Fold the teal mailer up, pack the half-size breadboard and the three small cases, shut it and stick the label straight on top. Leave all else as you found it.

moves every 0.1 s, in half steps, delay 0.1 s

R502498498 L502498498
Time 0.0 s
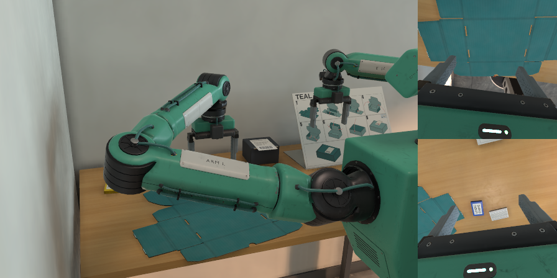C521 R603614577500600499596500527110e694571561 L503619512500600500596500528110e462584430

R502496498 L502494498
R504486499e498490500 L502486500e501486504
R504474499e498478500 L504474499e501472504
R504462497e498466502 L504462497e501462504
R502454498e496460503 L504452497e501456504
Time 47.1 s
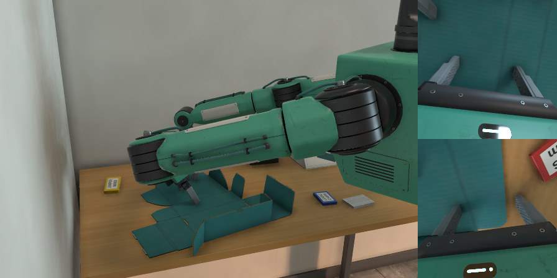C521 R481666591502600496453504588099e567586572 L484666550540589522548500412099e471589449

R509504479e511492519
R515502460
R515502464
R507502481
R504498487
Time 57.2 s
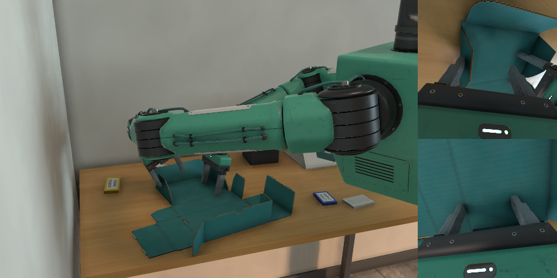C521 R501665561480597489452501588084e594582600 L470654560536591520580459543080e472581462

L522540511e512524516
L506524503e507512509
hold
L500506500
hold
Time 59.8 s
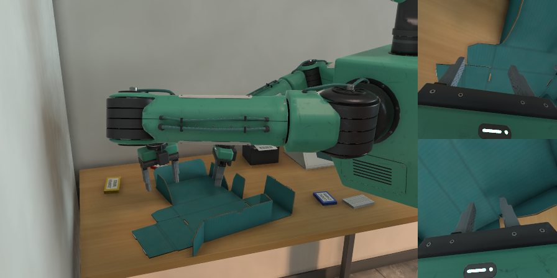C521 R507655551481598496492503600044e594576602 L464646525507600504588491547080e464562435

R523502465497538496500 L497592476
R523502465497538496500 L499592494
R525502464499538496500 L502572500
R523498465499540496500 L502540502500500502500
R523498463497540496500 L502514500
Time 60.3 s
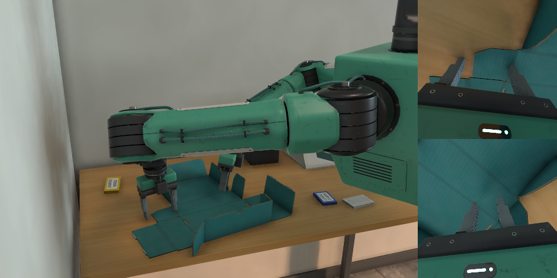C521 R512655542485599501526503596033e591576600 L462666521506600503588493547080e465571434

R525498462497538496500
R523500463499538496500e484508486
R523500465499538496500e482506484
R523500463499538496500
R523500463497538496500
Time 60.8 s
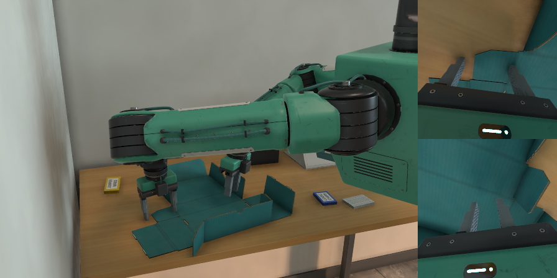C521 R518655532489599505558502581033e587578596 L462667521505600503588495547080e465572434

R523500463497540496500
R525500462499540496500
R525502462499538496500
R523508465499536496500e488518484
R521532465498526498500e489528481
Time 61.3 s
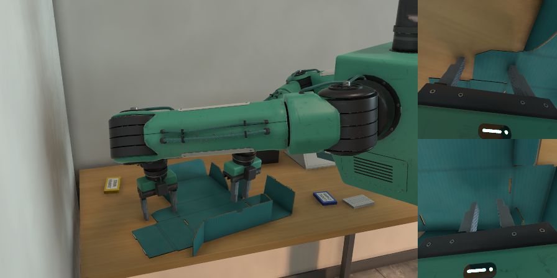C521 R524655523495600506583501556033e583583592 L462667521504600503588495547080e465572434

R520554467500514500500e491536479
R515552480500506500500
R507536491
R502530500
R502530500
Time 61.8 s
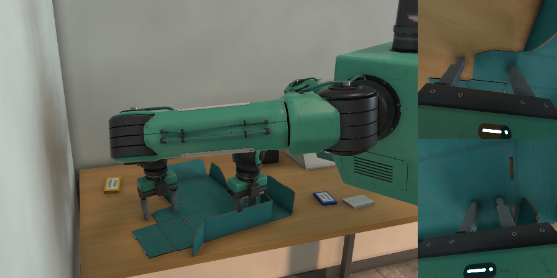C521 R527665517496600506588500547033e582590588 L462667521504600503588495547080e465572434

R502530502
hold
hold
R502534502 L519504509
R502536502 L530502516
L530502516
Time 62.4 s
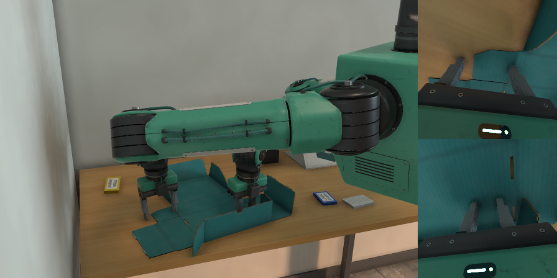C521 R527666517496600506588500547033e582591588 L463667521504600503588495547081e465572435

L513500508
L506496503
L508490503
L509482505
L509476505
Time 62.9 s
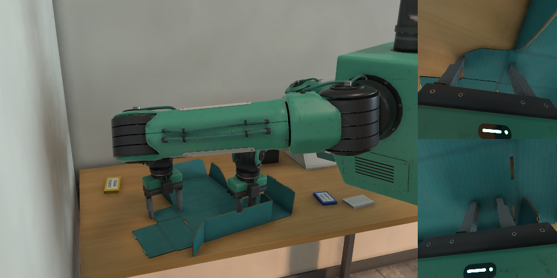C521 R527666517497600506588500547033e582591588 L466666523504600502588495547082e465572436

L511472507
L515470508
L517468510e499482504
L517474508
L496508499
